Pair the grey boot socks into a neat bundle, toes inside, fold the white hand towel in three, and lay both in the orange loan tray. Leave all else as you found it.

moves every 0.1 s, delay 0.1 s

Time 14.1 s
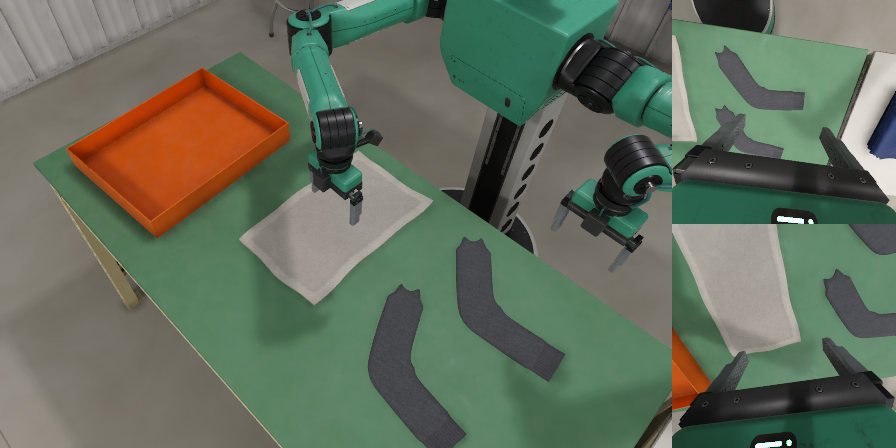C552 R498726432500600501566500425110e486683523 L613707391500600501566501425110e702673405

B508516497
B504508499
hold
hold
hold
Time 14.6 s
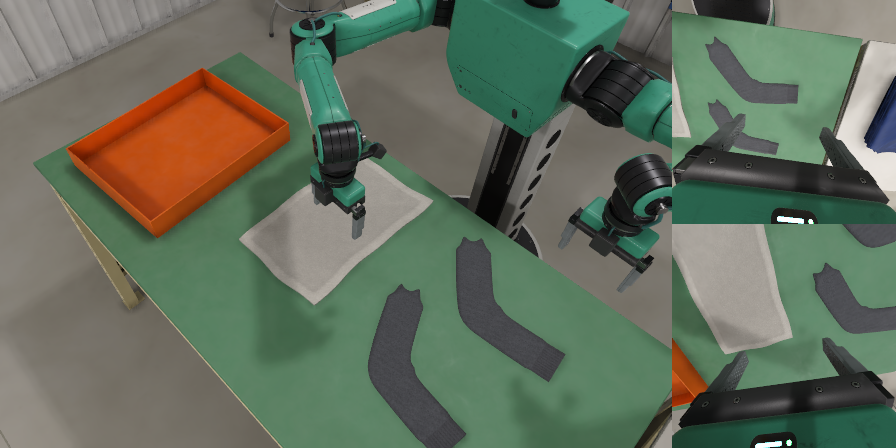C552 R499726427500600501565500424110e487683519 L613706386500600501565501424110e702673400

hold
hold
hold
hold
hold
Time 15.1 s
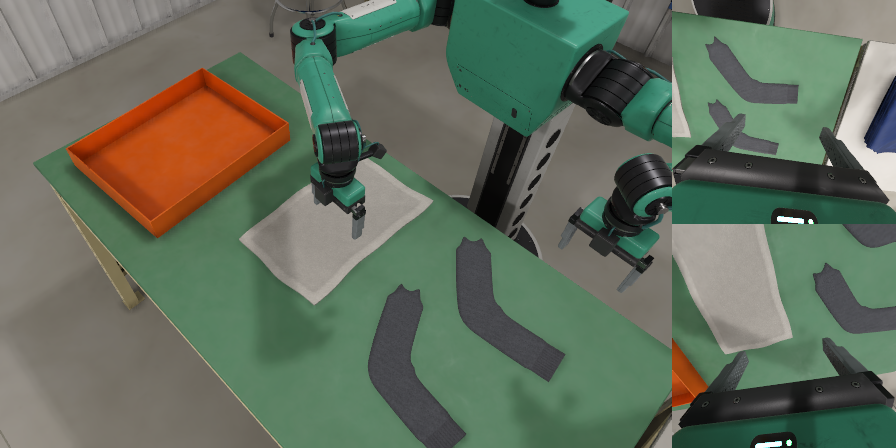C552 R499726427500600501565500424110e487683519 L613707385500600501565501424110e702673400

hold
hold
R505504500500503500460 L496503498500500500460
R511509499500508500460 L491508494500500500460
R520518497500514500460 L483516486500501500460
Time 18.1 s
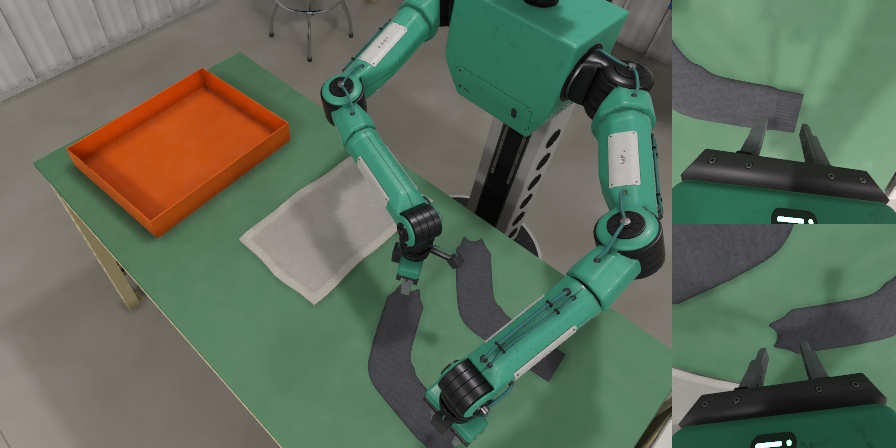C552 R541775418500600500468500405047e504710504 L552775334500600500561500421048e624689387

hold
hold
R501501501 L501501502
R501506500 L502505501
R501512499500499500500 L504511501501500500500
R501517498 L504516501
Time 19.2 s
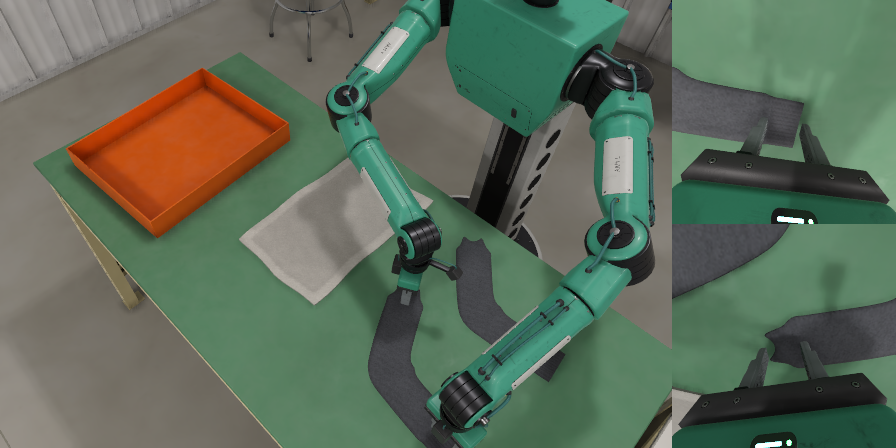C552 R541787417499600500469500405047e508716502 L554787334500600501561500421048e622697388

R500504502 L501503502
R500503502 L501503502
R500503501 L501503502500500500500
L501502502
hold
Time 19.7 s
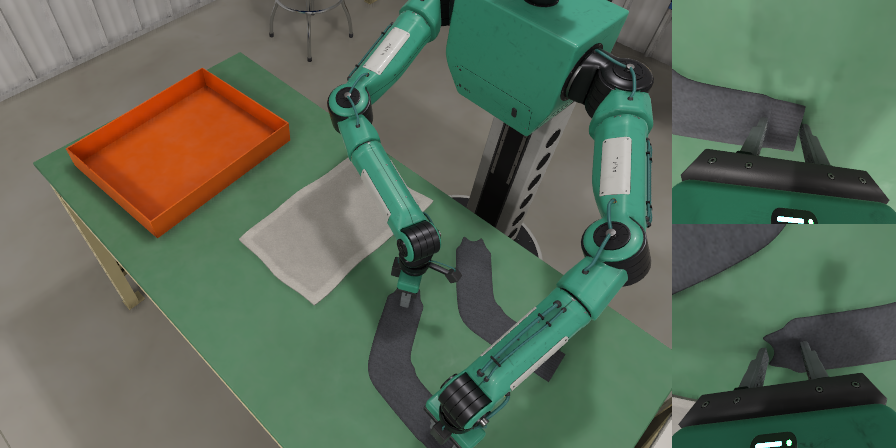C552 R541788417499600500469499405047e508716502 L554787334499600501561501421048e622698388

hold
R499502499500500499460 L499502504500500499490
R497502494500500499460 L496502508499500499490
R497502492501500500490 L494502510499500500490
R498502493501500500493 L495502509500500500490
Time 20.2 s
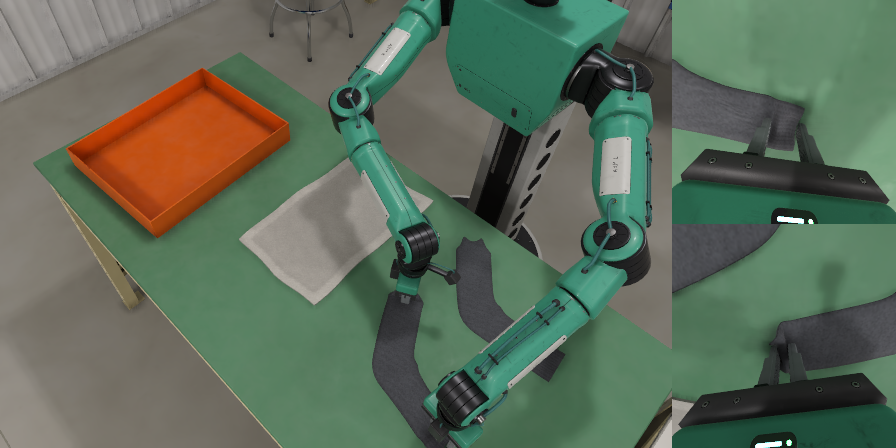C552 R540788414500600499469499405009e510716501 L552787336499600500562501421034e622697388

R498502495501500500495 L497502507500500499490
R498502499500500500490 L498502504500500499490
R499502502500500500495 L500502503500500500490
L501502502500500500491
L501502501500500499493
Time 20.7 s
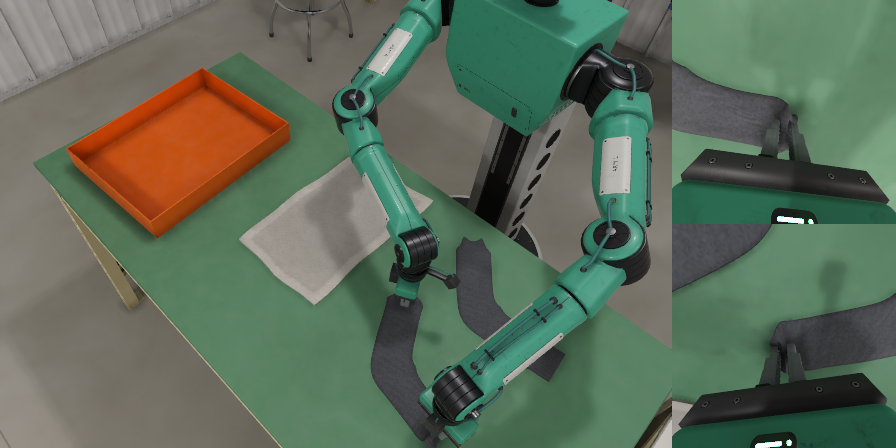C552 R540788413500600499469499405011e511716500 L551787337499600501561501421005e622697388

L501502501
hold
L501502501499500500500
hold
hold
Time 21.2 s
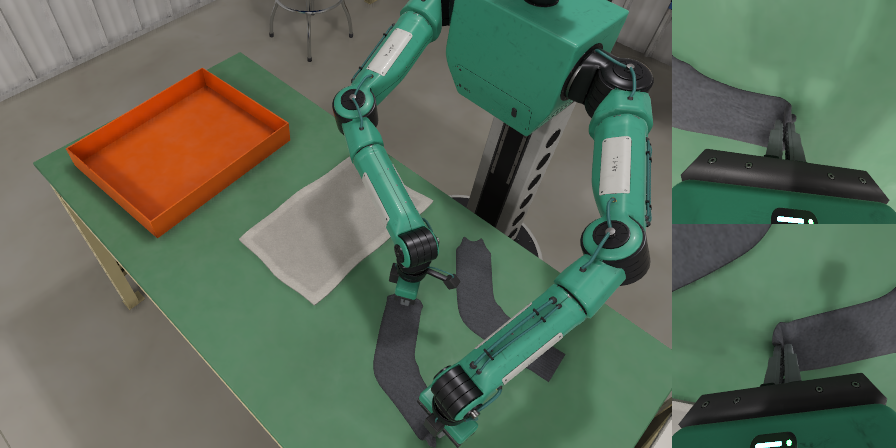C552 R540788413500600499469499405003e511716500 L551787337500600500561501421005e622697388

R500498502500500500500 L502498502501500500500
R501492502499500501500 L504492503502499501500
R504483504497500501500 L507482505503499502500
R508474508494499502500 L511472509504499504500
R514469513492498502500 L518468515506498505500
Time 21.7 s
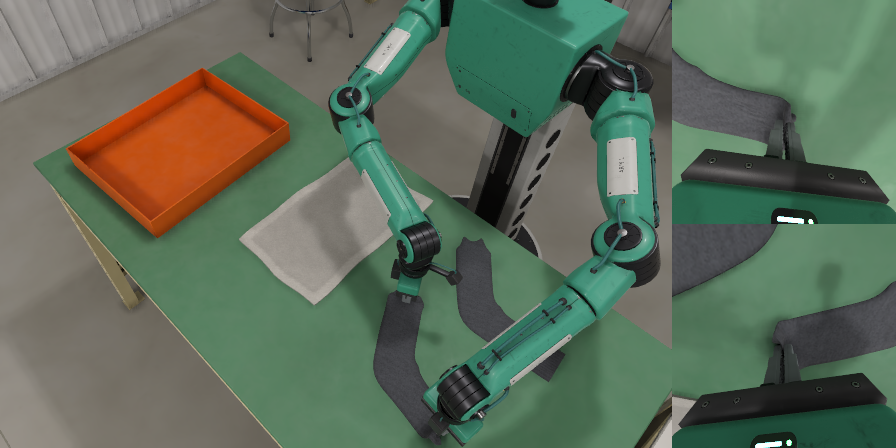C552 R542780414497600493470493405003e507713502 L554780339496600506562507422005e628693386

R519470517490497502500 L525468519507497507500e544484493
R524475521489497502500 L533474524508496507500e552486495
R528482525489496502500e490495507 L539481528509495508500e558491499
R529490528490495502500e489501510 L542489532508495508500
R529496530491495502500e491505509 L543495533507495507500
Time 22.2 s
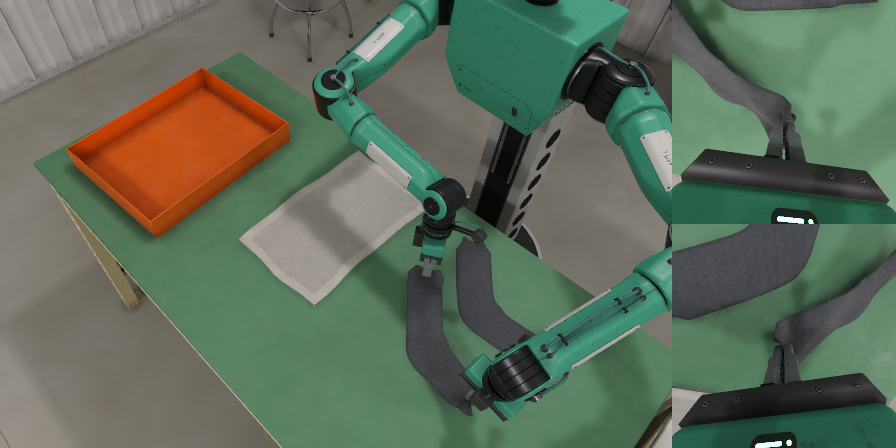C552 R554771425494597476477475406003e498709509 L571770351483597517566525429005e659686384

R529497530491495502500 L543498534507495506500
R530498529491495501500 L543499534507495506500
R530500529491495501500 L544500535507495507500e554505518
R530501529491495501500 L543501534507495507500e552505520
R529505527491495502500 L540505530507496507500e545505521
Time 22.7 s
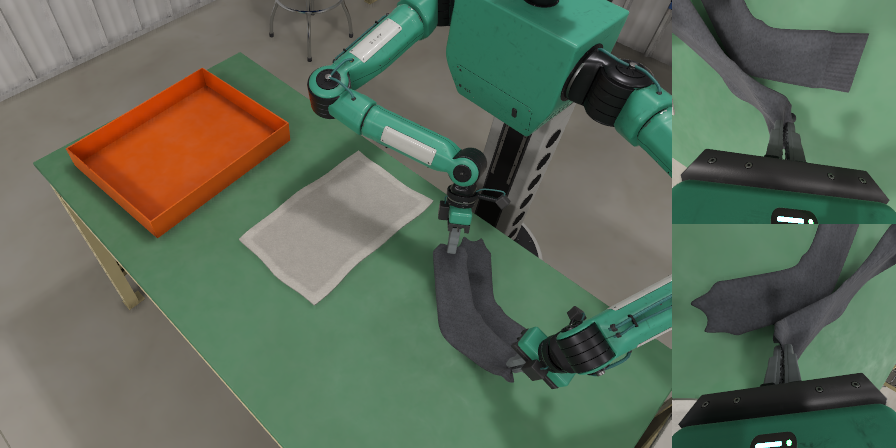C552 R572771441494591458487458410003e496711512 L596770370468591527568542440004e691688392

R527509523490496502500 L536509526507497507500
R523513518490498501500 L530513520508498508500
R521517514490499501500 L524517515507499508500
R516517509491499501500 L517517510506500507500
R512514507492500501500 L512514507505500505500
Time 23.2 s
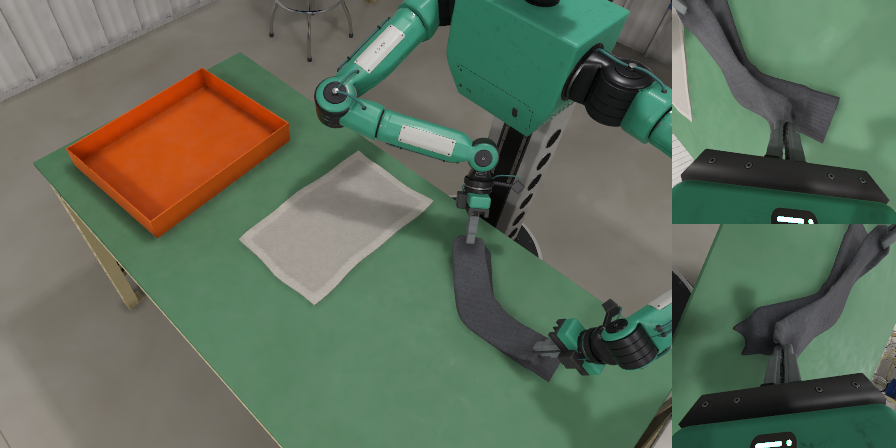C552 R583778448493582443491443419003e500720511 L609778378455581537563558448004e705691401

R507510505494500500500 L508509504504500504500
R504505503496500500500 L504504503
L502501502501500501500
hold
hold
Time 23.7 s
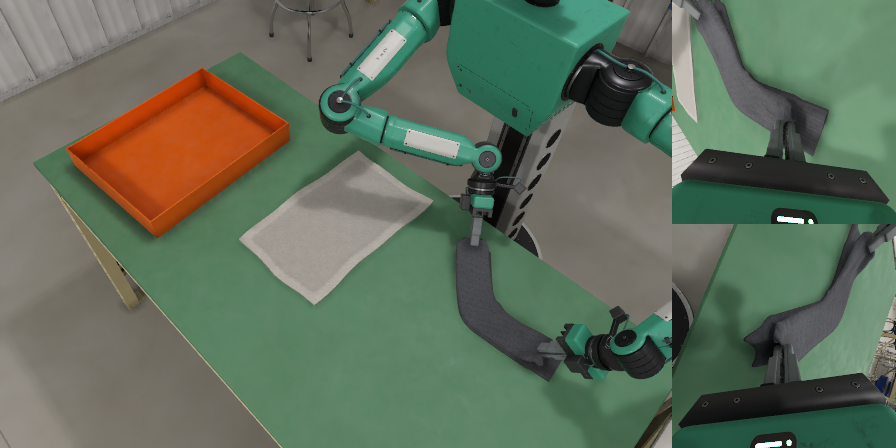C552 R585781449493579439491439421003e502724512 L611780378453579540561562450004e706692401

hold
hold
hold
L500497503
hold
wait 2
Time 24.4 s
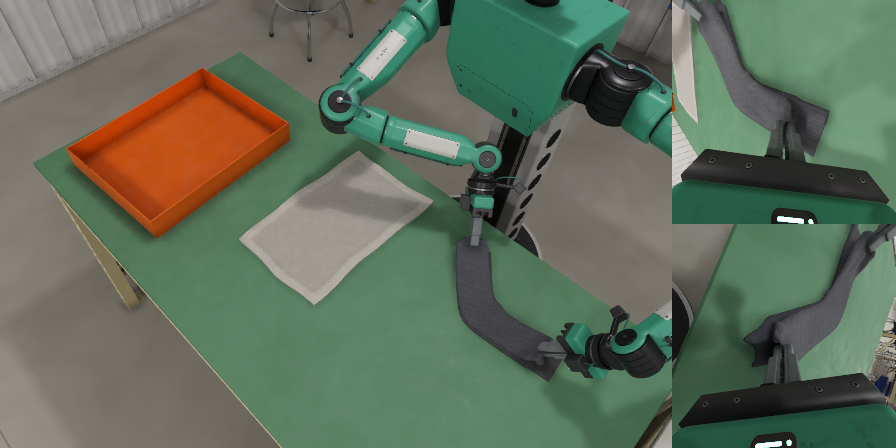C552 R585781449493579439491439421003e502724512 L611780379453579540561562450004e706691401

R500500501500500500532 L499499501500500500530
R500499502 L500498501499500500500
R501500505504500500500 L502499500497500497500
R501501508509500499500 L505500498494500493500
R501502513516500498500 L509502495490501488500
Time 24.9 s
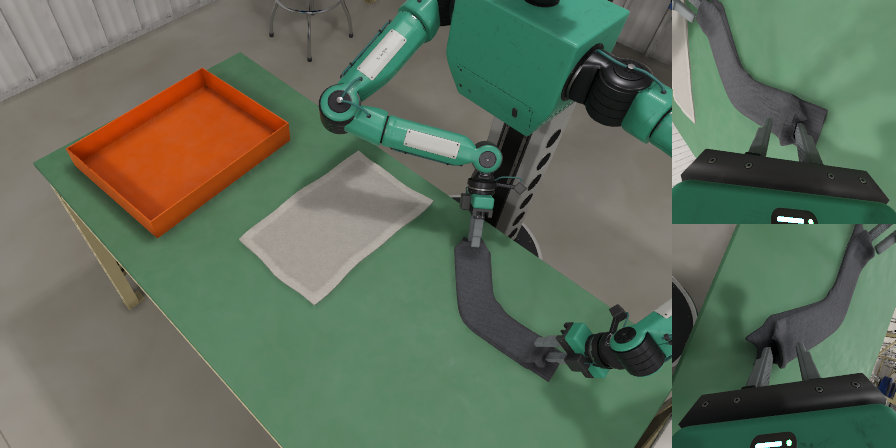C552 R585781450494583445491444417035e502723511 L612780378457583536564556447034e706691401

R501503518522500498500 L513503491486500484500
R502500522527499498500 L516501488483500480500
R502496525528500498500 L517497487482500478500
R497490527525501497500 L514490490483501480500
R490486529520502497500 L510484498485503484500
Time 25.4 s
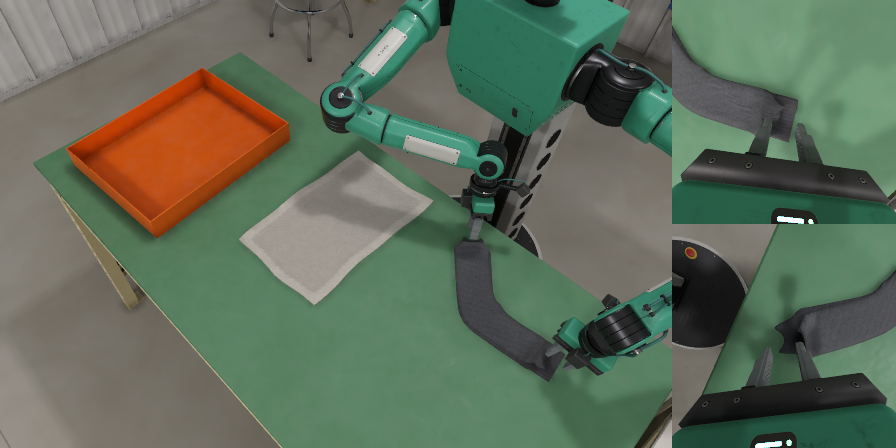C552 R585780461498599487489486402035e503719508 L620780372488599510575515436034e706691401

R477485531513505498500 L501481514490507489500
R466487533507507500500 L492481529494511493500
R455492536503509500500 L482485544497515497500
R450496538501510500500 L477491554499518499500e487497491
R447499538500511500500e461497559 L474495558500520499500e480496487
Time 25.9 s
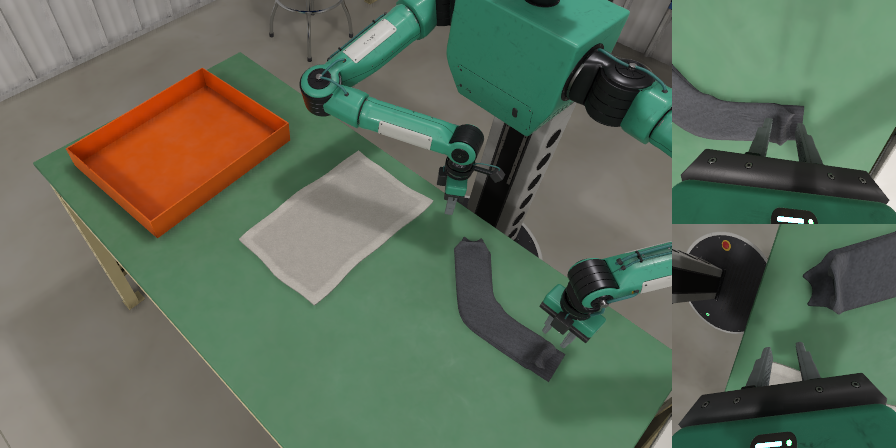C552 R567775479500600500476500403035e486715526 L615772388500600499560499420034e703690399

R447499538500511500500 L473498559501520500500e474498484
R447500539501511500500 L474501559501519500500e468500482
R449499540501511500500 L474502559501519500500e459499480
R452500543500513500500 L474503559500520500500e451499478
R454501546500514501500 L473503560500520500500e443501478
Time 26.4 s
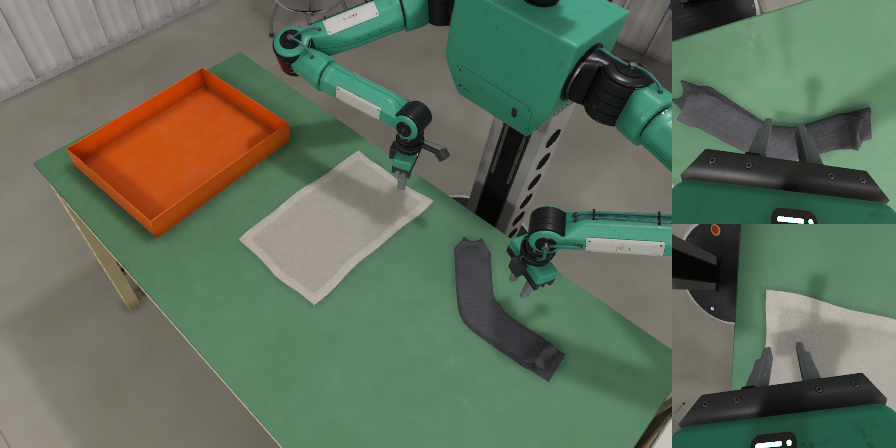C552 R539775500501600500455500411035e471712563 L601773419500600499527499404034e684689390

R456503549500515501500 L473503560501519500500
R459503549500516500500 L474503558501519500500
R464503546500515500500 L477503553500518501500
R470503540500513500500e510487561 L480502546500515501500e439506497
R479502529501509500500e508487542 L487501533501510500500e455503500
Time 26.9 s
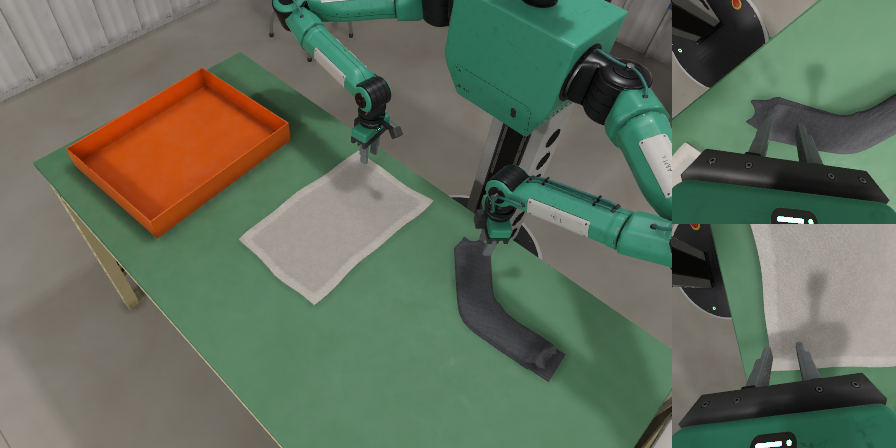C552 R519777525500600499433500426035e472706604 L589774448500600499495499400034e649692384

R487501517501506500500 L492501520501506500500
R495500507 L497501508500503500500
R499499502
hold
hold
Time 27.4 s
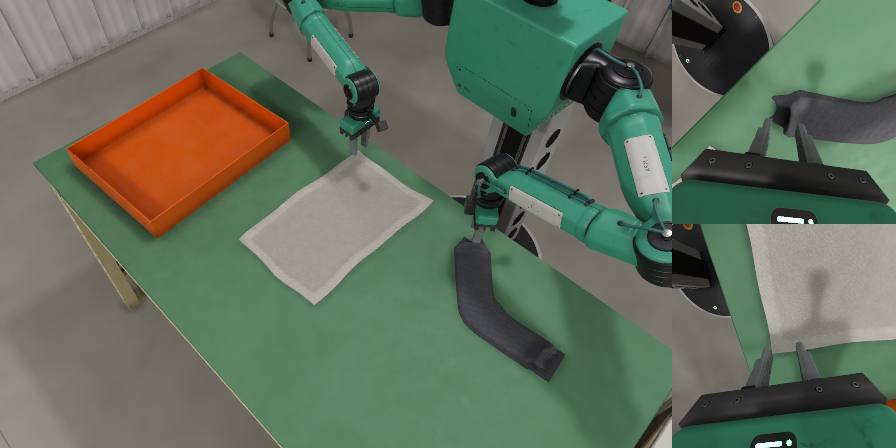C552 R515777529500600500429500429035e474704611 L586775453500600499489499401034e641693384

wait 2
R502500500 L501500500
R502500499
L502500500
hold
L501500500
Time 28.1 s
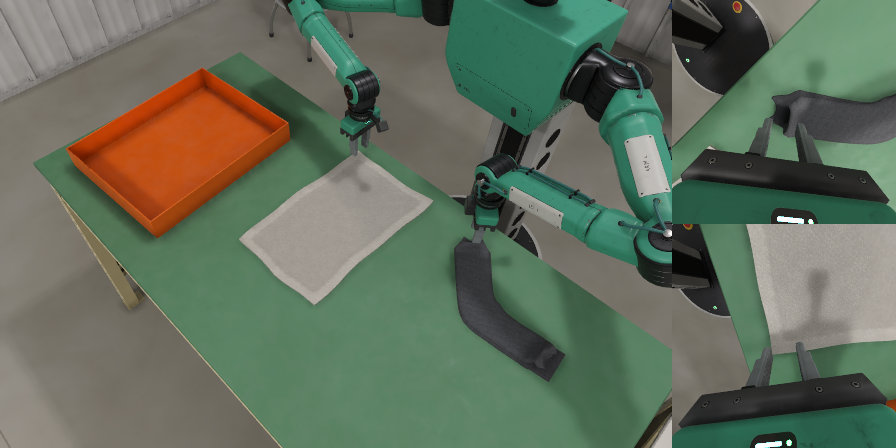C552 R515777529500600500429500429035e474704610 L587775453500600499489499401034e642693384

hold
L501502499500500500523
L501506498
L500511496501499500500
L500517495
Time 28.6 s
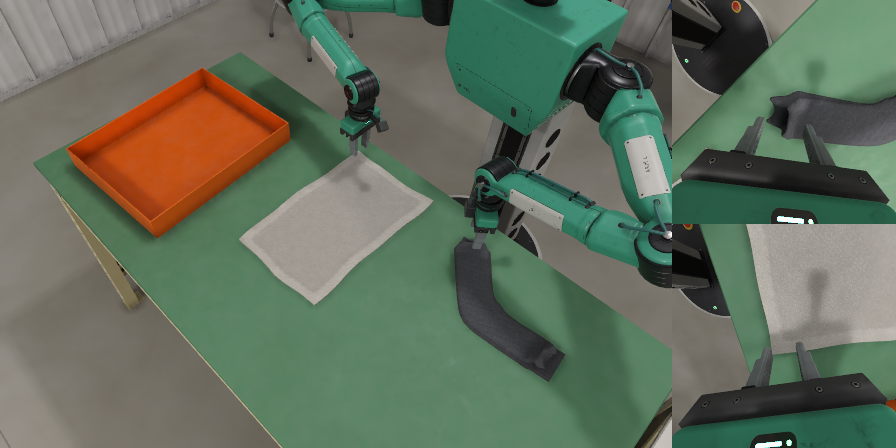C552 R515777529500600500429500429035e474704610 L586779452500600500490500401057e643695384

L500519496
L501519498
L501516500
L501512500
L501507501
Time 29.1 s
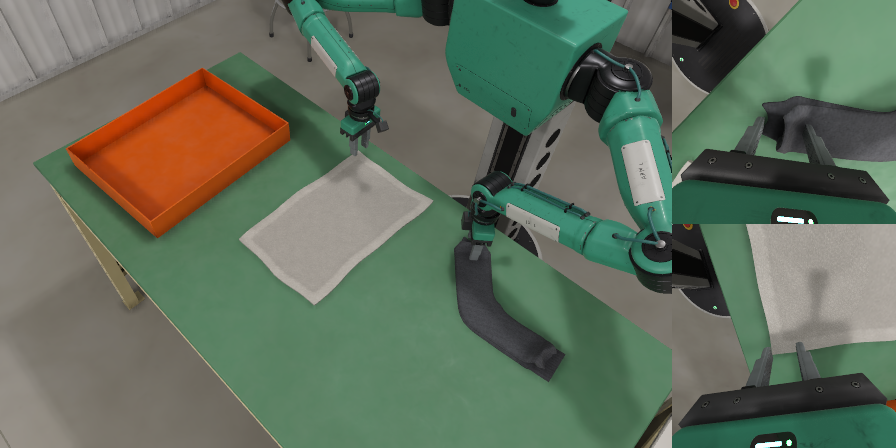C552 R515777529500600500429500429035e474704610 L586787451500600500490500401057e643700384

L501504501
L501503500
L501502500
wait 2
L501502501501500500460
L501501501501500500460
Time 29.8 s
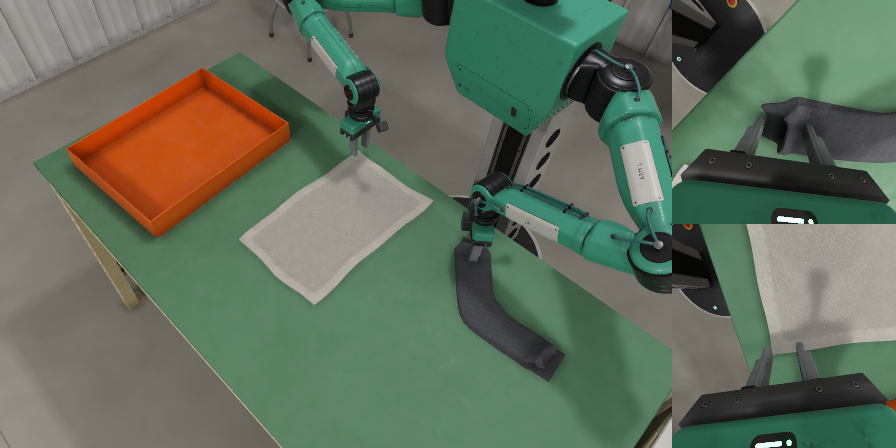C552 R515777529500600500429500429035e474704610 L586787451500600499490499401057e642700384

L501501501501500500460
L501502501501500500472
hold
L501501501
hold
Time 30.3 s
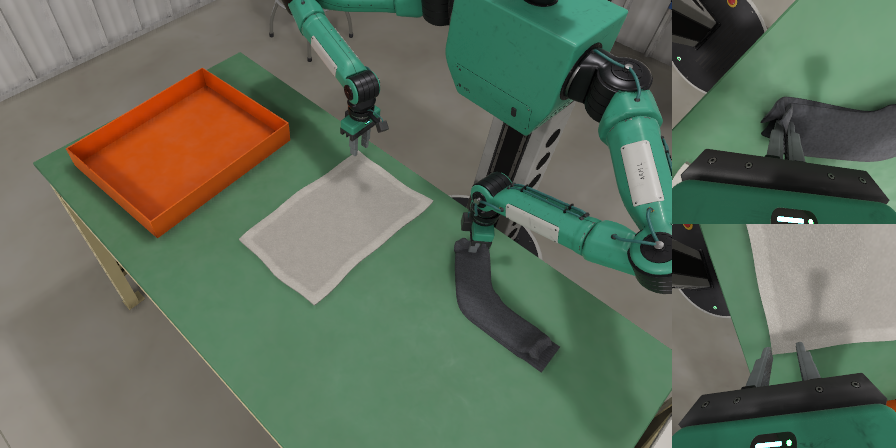C552 R515777529500600500429500429035e474704610 L586787450500600500490500401003e643700384

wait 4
L501496500502499500500
L502492499505497500500
L502485494508496500500
L502478490511495500500
L503474484513493500500
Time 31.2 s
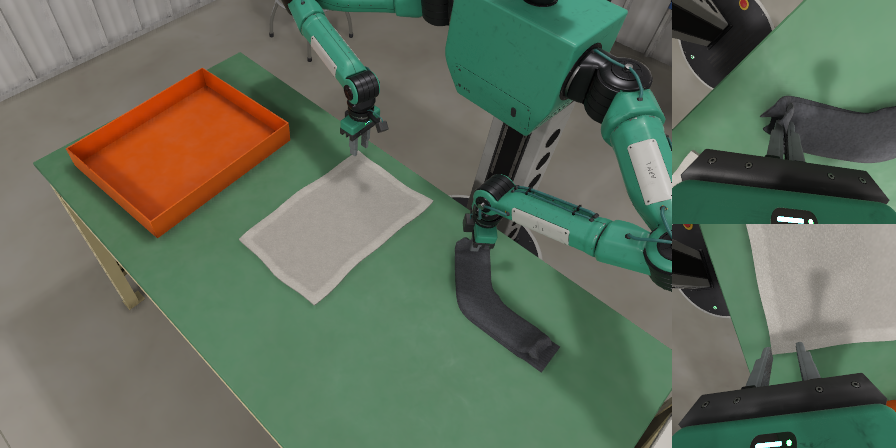C552 R515777529500600500429500429035e474704610 L586781448500599511495511401003e652696384

L503474478514493500500
L504479472515493500500
L504485469515493500500
L504492467514493501500
L504498467514492501500
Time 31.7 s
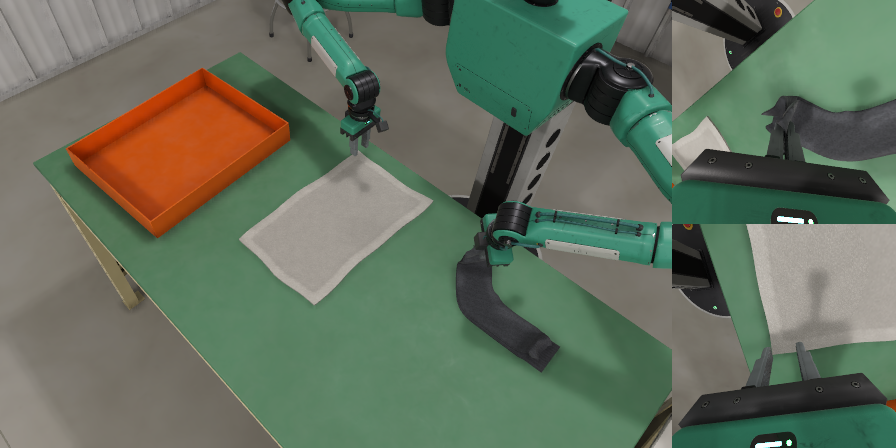C552 R515777529500600500429500429035e474704610 L588772433497593536508536407003e674692387

L504507469515492502500
L503513472516492503500
L503517478515493503500
L503518484513493502500
L502515491509495502500e498507500
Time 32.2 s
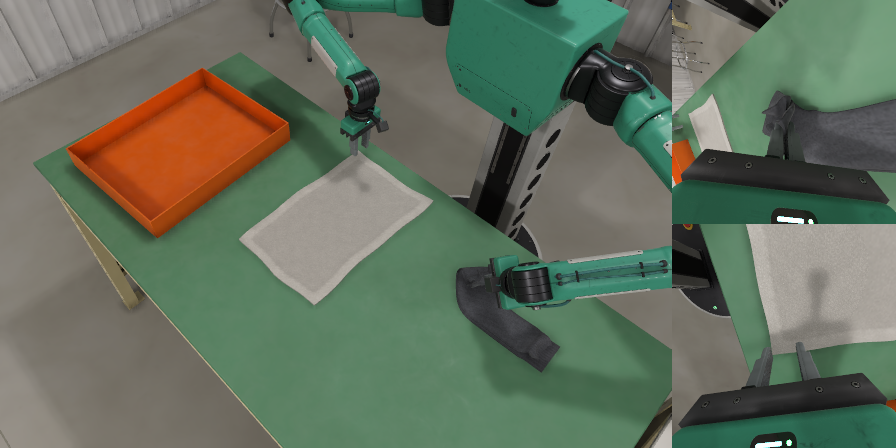C552 R515777529500600500429500429035e474704610 L589778419487580559518560422003e681697389

L501510496506497502500e496503499
L500504500
hold
hold
hold
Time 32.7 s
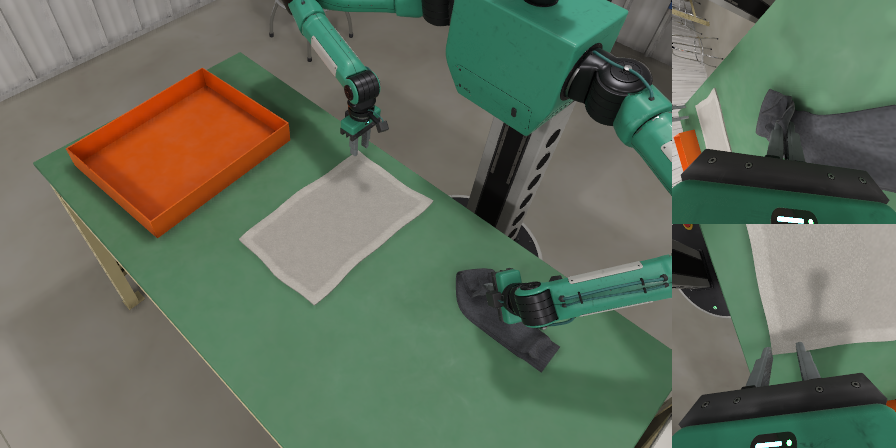C552 R515777529500600500429500429035e474704610 L589781418484576563519565426003e681697389

hold
hold
hold
L500499502
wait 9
L501499501500500500529
hold
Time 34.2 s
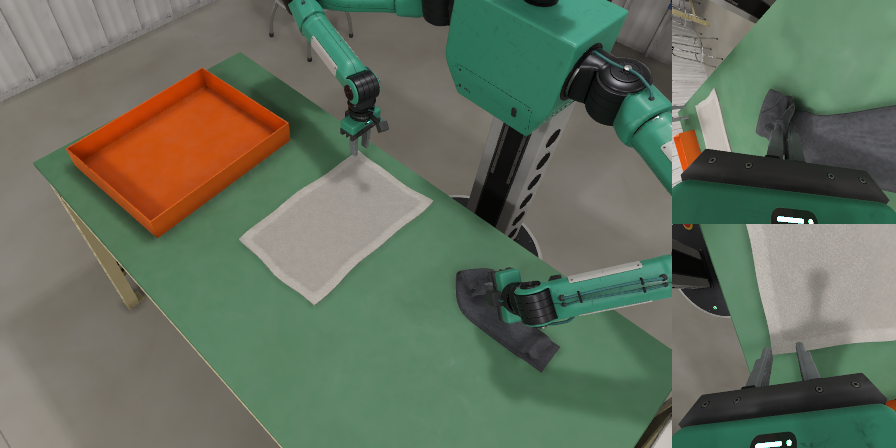C552 R515777529500600500429500429035e474704610 L589781418484576563519565426016e681697389

hold
hold
L500498499498499499500
L501498497495499498500
L503498493489500497500
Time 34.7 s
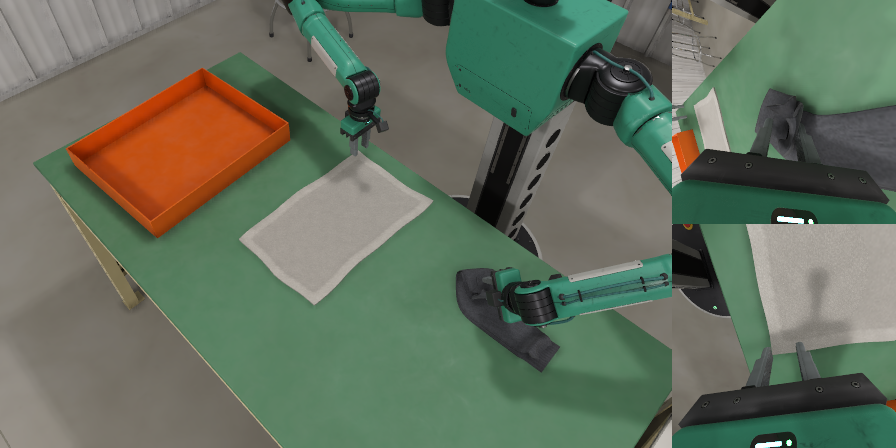C552 R515777529500600500429500429035e474704610 L589781417485580559521560423032e681697389

L504499489482501495500
L504498485476500493500
L505497480472500493500
L507493477472499493500
L509488477475497493500
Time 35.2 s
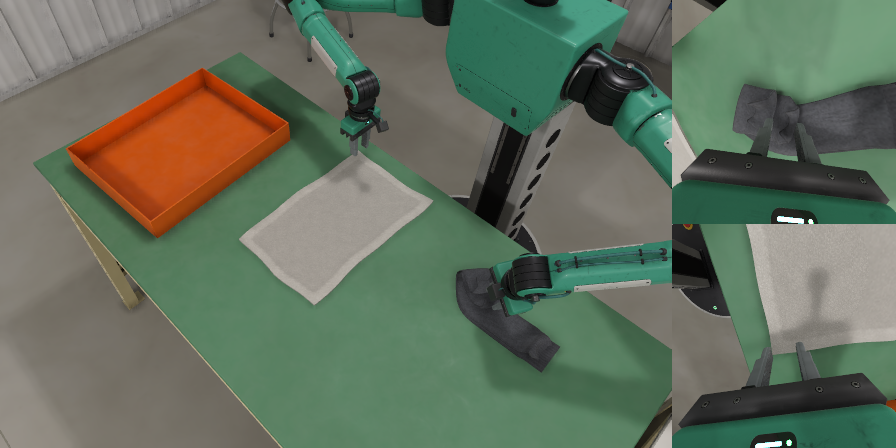C552 R515777529500600500429500429035e474704610 L591780408494597522525523406032e681692389

L515485475481493494500
L523485473488487495500
L532488470493480497500e528494510
L539494467497474498500
L541497466499472500500
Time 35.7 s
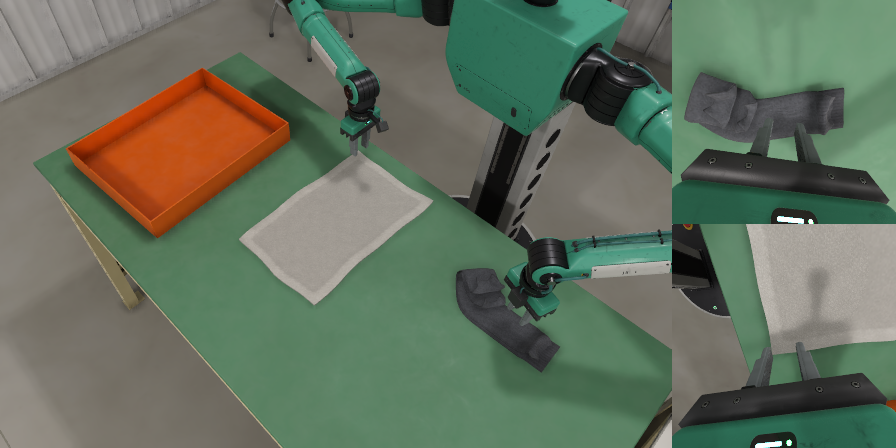C552 R516777529500600500429500429035e474704610 L607774391500600501557501418032e693689393

L538499470500474500500
L530500477500479500500
L520500484499486499500
L511499492499492499500
L504499498
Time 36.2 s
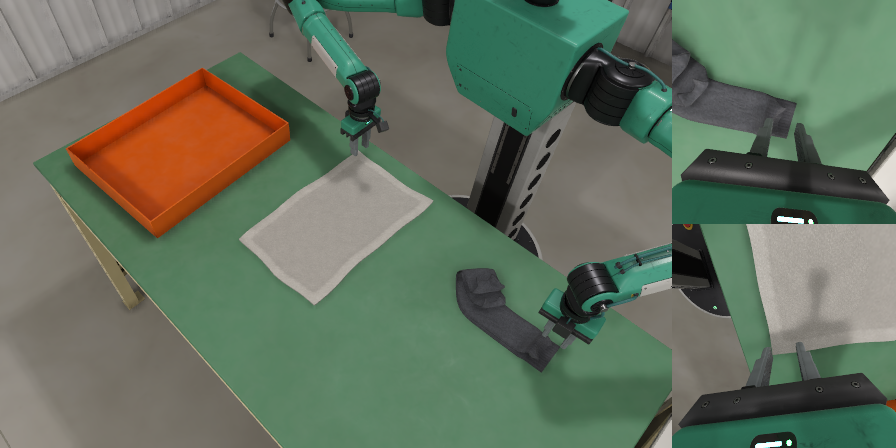C552 R516777529500600500429500429035e474704610 L618774381500600500578500437032e704690400

hold
L500499501500500500500
hold
L499501501500501500521
L496506501500502500500
L493512500500503500500
L490517499500505501500
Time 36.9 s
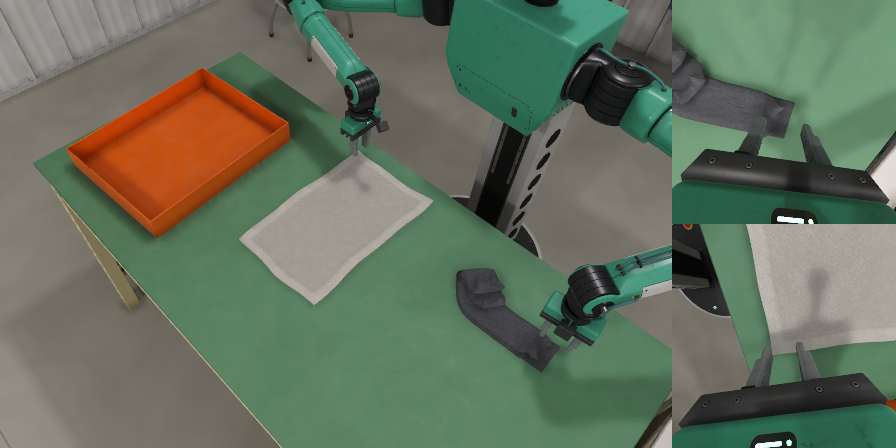C552 R516777529500600500429500429035e474704610 L616777381500600501576500435053e702690399

L492520499499505501500
L495521501
L498517501
L499512501
L500507501
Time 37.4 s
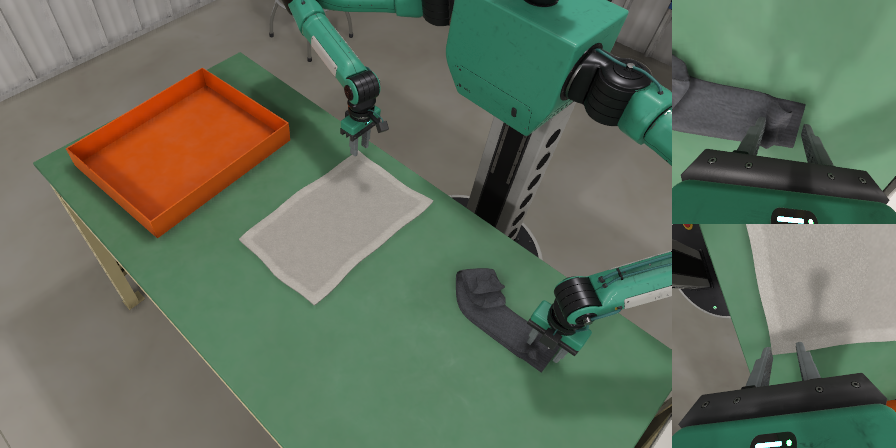C552 R516777529500600500429500429035e474704610 L614787380500600500573500432053e697692396

L501504501
hold
L501502501
hold
hold
R501499501
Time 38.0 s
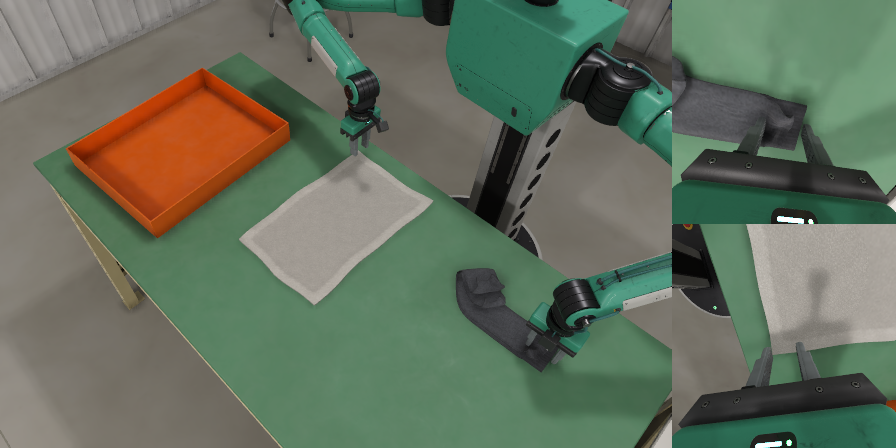C552 R516777529500600500429500429035e474704610 L614787381499600500573501432053e697692396

hold
L501502501500500499460
L501502501500500499460
L501502501500500500460
L502501500500500500468
hold
L502502500499500499500
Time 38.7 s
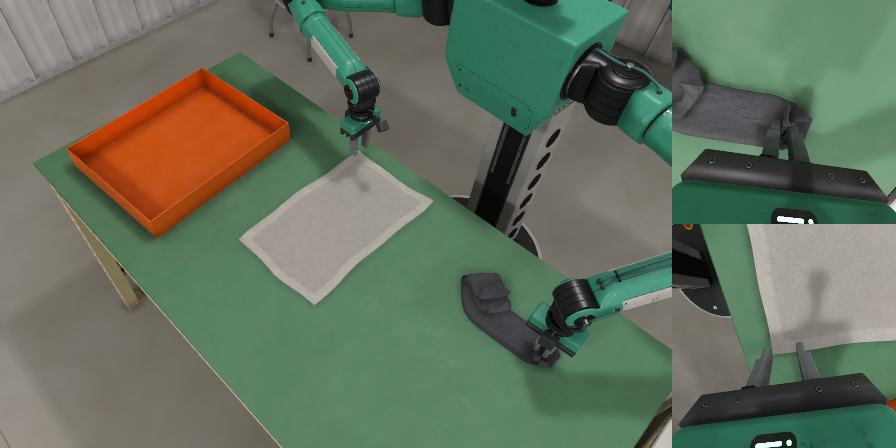C552 R516777529500600500429500429035e474704610 L613787381499600501573501432004e697692396

hold
hold
hold
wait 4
L501496501499501499500
L500492503498503497500
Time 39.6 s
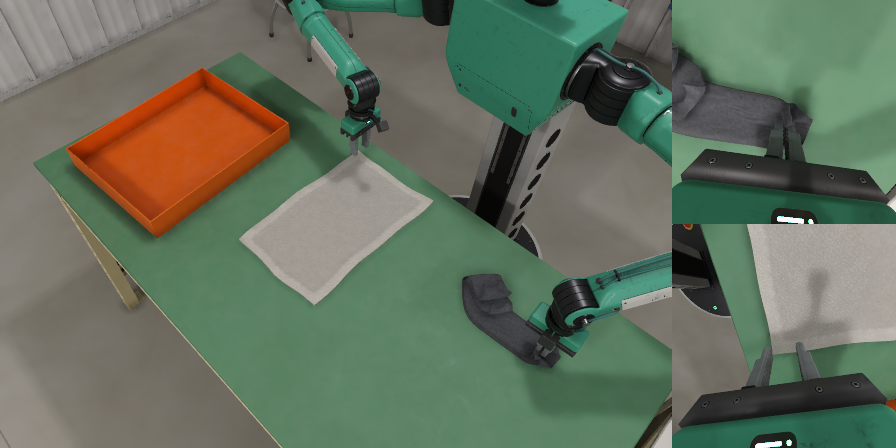C552 R516777529500600500429500429035e474704610 L614786381500600499573499431004e697692396

L498483506496506495500
L495475511494508494500
L491469516493509493500
L488469521492510492500
L486472525491510493500
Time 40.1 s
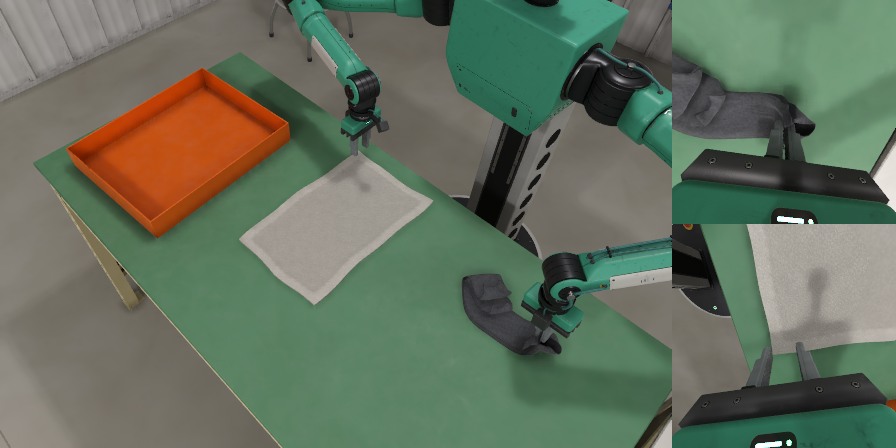C552 R516777529500600500429500429035e474704610 L610774387510599488562484423004e693690394

L484476528491510493500
L483482532492510494500e465495485
L481486534492510494500e459494485
L481491534491509495500e453497485
L480497535491509495500e446500486
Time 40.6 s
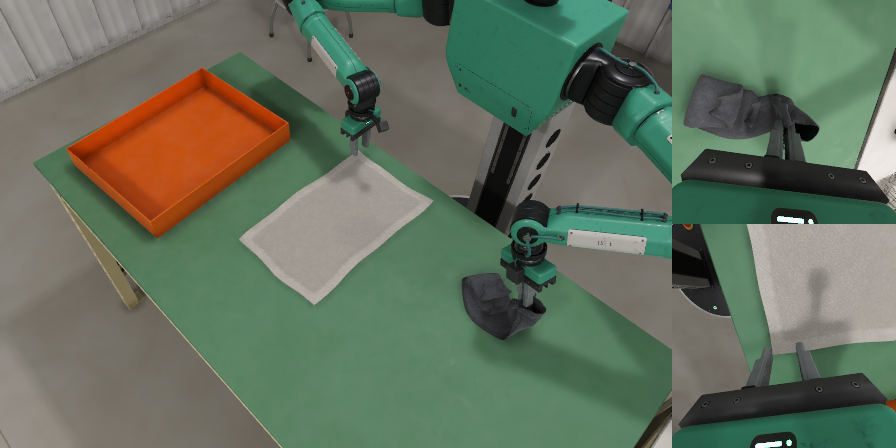C552 R516777529500600500429500429035e474704610 L601765403517594469545465418004e675688387

L480503535491510495500
L481508534490511495500
L483514532489511496500
L485519528489511496500
L488521523489511497500
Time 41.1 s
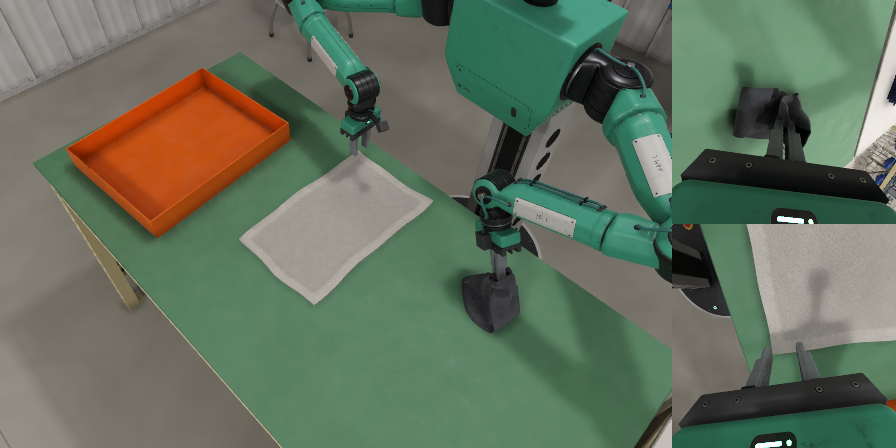C552 R516777529500600500429500429035e474704610 L591772421516583447523444420004e642694384

L492521517490510497500e453518507
L496517510492508498500e468513506
L498511505495505499500e481509505
L500505502
L501501501
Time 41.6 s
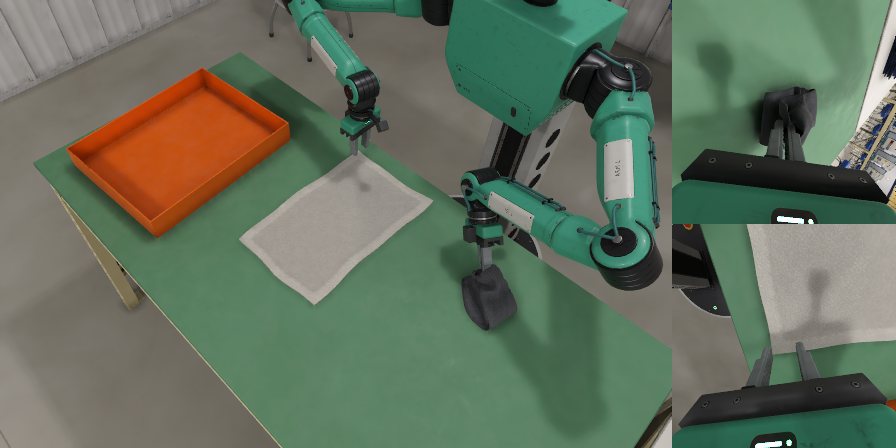C552 R516777529500600500429500429035e474704610 L589779425512577437514436424004e627701387

hold
hold
hold
L501499500500500500528
hold
hold
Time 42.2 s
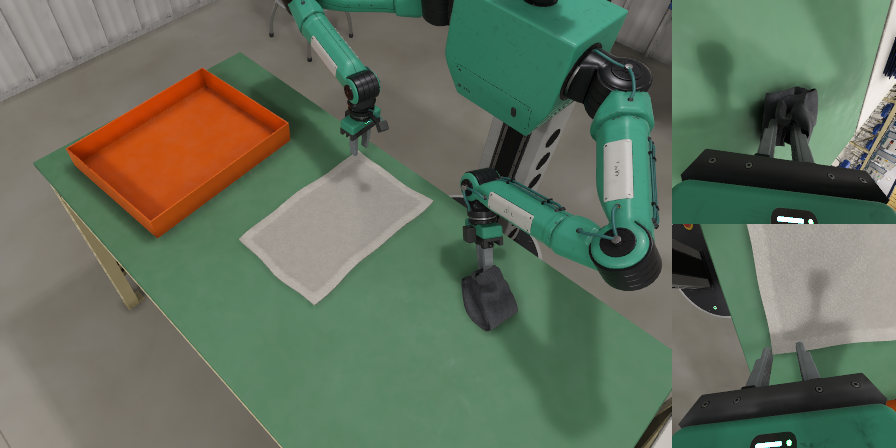C552 R516777529500600500429500429035e474704610 L589778425512577437514436424032e627701387

hold
L500499502501500500500
L500498504505501501500
L499497507511501502500
L499497511517500503500
L498497516522500505500
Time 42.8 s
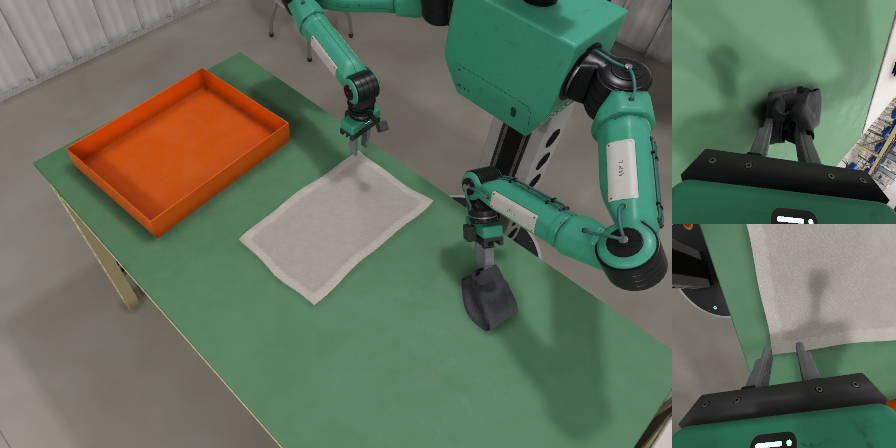C552 R515777529500600500429500429035e474704610 L588778427510584446514445418032e634699385

L498497520527500506500
L496495522528501506500e541491497
L495490523525501505500
L491487527520505503500
L486486532514510502500
